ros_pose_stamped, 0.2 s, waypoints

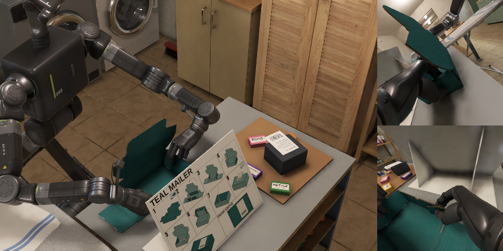R 577 -184 909, 6 72 -69, 100 -8 1, 1, tips 16 38 122, 24 55 124, 7 54 123, -10 43 56, -22 42 51. L 543 15 903, -10 -41 -91, 21 88 -42, 17, tips 18 -29 123, 23 -60 124, 6 -61 123, -10 -43 56, -22 -42 51. Base. Camera 1257 -1155 2279, -37 66 -66, 88 48 -1
right_pose: {position: {x: 0.5772, y: -0.1842, z: 0.9087}, orientation: {x: -0.676, y: -0.624, z: -0.291, w: 0.264}}
right_gripper: {position: 0.0011}
right_thumb: {thumb_x: 0.0159, thumb_y: 0.0383, thumb_z: 0.1223}
right_index: {index_x: 0.0237, index_y: 0.0551, index_z: 0.1239}
right_middle: {middle_x: 0.0068, middle_y: 0.0537, middle_z: 0.1231}
right_ring: {ring_x: -0.0097, ring_y: 0.0434, ring_z: 0.0557}
right_little: {little_x: -0.0218, little_y: 0.0417, little_z: 0.0510}
left_pose: {position: {x: 0.5428, y: 0.0147, z: 0.9029}, orientation: {x: -0.116, y: -0.970, z: 0.212, w: 0.026}}
left_gripper: {position: 0.0166}
left_thumb: {thumb_x: 0.0185, thumb_y: -0.0288, thumb_z: 0.1227}
left_index: {index_x: 0.0229, index_y: -0.0600, index_z: 0.1242}
left_middle: {middle_x: 0.0058, middle_y: -0.0609, middle_z: 0.1234}
left_ring: {ring_x: -0.0102, ring_y: -0.0426, ring_z: 0.0559}
left_little: {little_x: -0.0217, little_y: -0.0415, little_z: 0.0511}
base: {forward: 0.0000, left: 0.0000, turn_left: 0.000}

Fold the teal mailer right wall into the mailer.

right_pose: {position: {x: 0.5748, y: -0.1803, z: 0.9028}, orientation: {x: -0.674, y: -0.626, z: -0.286, w: 0.268}}
right_gripper: {position: 0.0000}
right_thumb: {thumb_x: 0.0159, thumb_y: 0.0593, thumb_z: 0.1133}
right_index: {index_x: 0.0214, index_y: 0.0444, index_z: 0.1194}
right_middle: {middle_x: 0.0056, middle_y: 0.0441, middle_z: 0.1185}
right_ring: {ring_x: -0.0098, ring_y: 0.0436, ring_z: 0.0555}
right_little: {little_x: -0.0212, little_y: 0.0409, little_z: 0.0513}
left_pose: {position: {x: 0.5438, y: 0.0125, z: 0.8906}, orientation: {x: -0.113, y: -0.981, z: 0.157, w: 0.019}}
left_gripper: {position: 0.0013}
left_thumb: {thumb_x: 0.0135, thumb_y: -0.0498, thumb_z: 0.1157}
left_index: {index_x: 0.0219, index_y: -0.0480, index_z: 0.1192}
left_middle: {middle_x: 0.0058, middle_y: -0.0532, middle_z: 0.1204}
left_ring: {ring_x: -0.0105, ring_y: -0.0422, ring_z: 0.0562}
left_little: {little_x: -0.0212, little_y: -0.0415, little_z: 0.0512}
